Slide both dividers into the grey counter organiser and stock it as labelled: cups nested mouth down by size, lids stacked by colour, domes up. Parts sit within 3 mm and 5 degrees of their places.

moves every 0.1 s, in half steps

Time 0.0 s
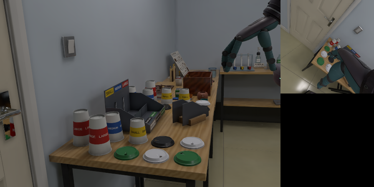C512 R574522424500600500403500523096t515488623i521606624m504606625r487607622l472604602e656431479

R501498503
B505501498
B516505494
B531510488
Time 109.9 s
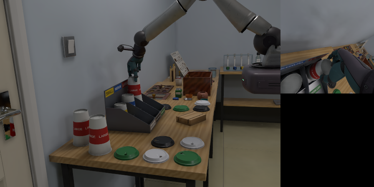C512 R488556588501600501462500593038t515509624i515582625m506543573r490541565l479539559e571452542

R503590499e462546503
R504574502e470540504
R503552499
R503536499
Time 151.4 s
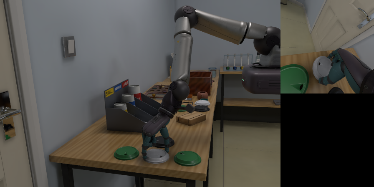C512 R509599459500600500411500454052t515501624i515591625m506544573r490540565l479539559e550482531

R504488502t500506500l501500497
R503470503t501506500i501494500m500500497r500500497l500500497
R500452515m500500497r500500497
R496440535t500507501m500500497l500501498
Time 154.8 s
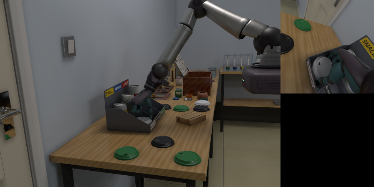C512 R497592531501600499410500457051t516501624i515590625m506544566r490541559l479540554e571470564

R502518501
R502512501
hold
hold
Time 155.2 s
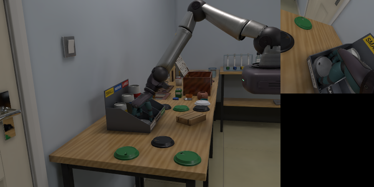C512 R497595531500600500410500457051t516501625i515590625m506544566r490541559l479540554e570473566

Rt499507500
hold
hold
R502500501
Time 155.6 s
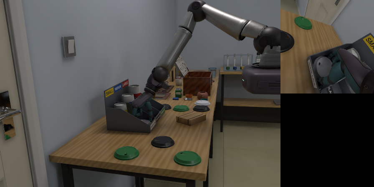C512 R497595531500600500410500457051t515502624i515590625m506544566r490541559l479540554e570473566

hold
R502504501
R502506501
hold
hold
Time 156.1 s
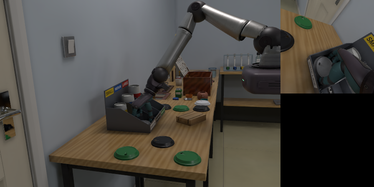C512 R497596532500600500410500457051t515502624i515590625m506544566r490541559l479540554e570474567

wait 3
Rt500503500i500497500
Rt500501500i500499500
Rt500498500i500502500
Rt500496500i500504500
Rt500493500i500508500m500500502r500500502l500500501
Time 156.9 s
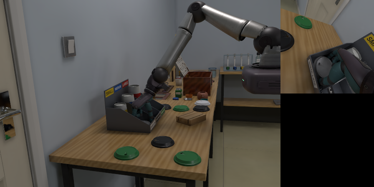C512 R497596532500600500410500457056t515498624i515594625m506544566r490541559l479540554e570474567

Rt500496500i500506500m500499505r500500503l500500502
Rm500500506r500500503
Rm500500505r500500503l500500502
R503496499i500499500m500500503
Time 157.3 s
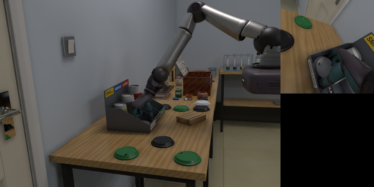C512 R497596532500600500410500457061t515495624i515599625m506544573r490541563l478540557e570474567

Rr500500502l500500502
Rm500500501r500500502
R502496501
R502486501500502500500r500499501l501500501
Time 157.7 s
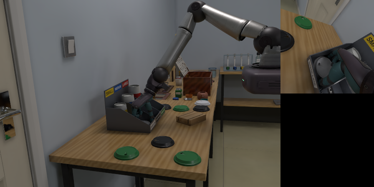C512 R497596532500600500410500457060t515495624i515598625m506544574r490541565l478540558e570474566

R502468501r500499501
R505444502500504500500l500499501
R511424509500506500500l500499501
R526418525500508500500
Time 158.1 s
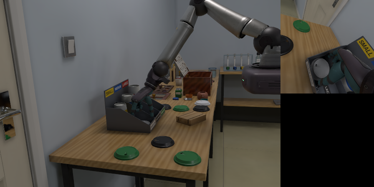C512 R498587532500600500409500460060t515495624i515598625m506544574r490540566l478539559e572466563

R545424546500510500500e559428500
R567444566500510500500e577446529
R583466584500510500500e587468555
R594490594500510500500
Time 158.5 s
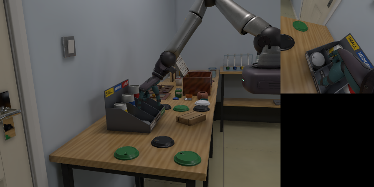C512 R509578543500600500406500465060t515495624i515598625m506544574r490540566l479539560e584457566

R599506598500510500500
R603514599500512500500
R605518600500512500500
R605520600500512500500
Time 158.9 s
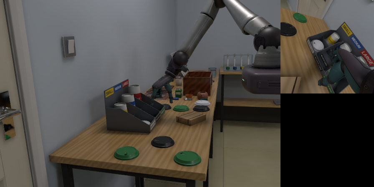C512 R525580559500600500404500471060t515495624i515598625m506544574r490540566l479539560e600458579

R604520602500512500500
R604520602500512500500
R605520600500510500500
R605520600501510498500
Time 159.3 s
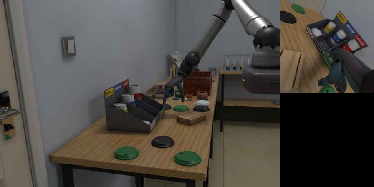C512 R542584576500600500403500477060t515495624i515598625m506544574r490540566l479539560e617460587

R602520601501512498500
R604520602501512498500
R604520602500512500500
R605518600500512500500
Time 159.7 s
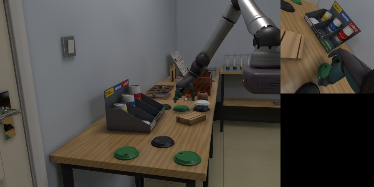C512 R559587592500600500401500484060t515495624i515598625m506544574r490540566l479539560e629461588

R605518600500512500500
R603520599500512500500
R602520601500512500500
R599520598502512501500
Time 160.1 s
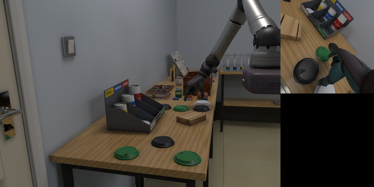C512 R575591609500600499400500491060t515495624i515598625m506544574r490540566l479539560e638463589

R594516594502510501500
R582514577503508499500
R562512558501506498500
R540510537
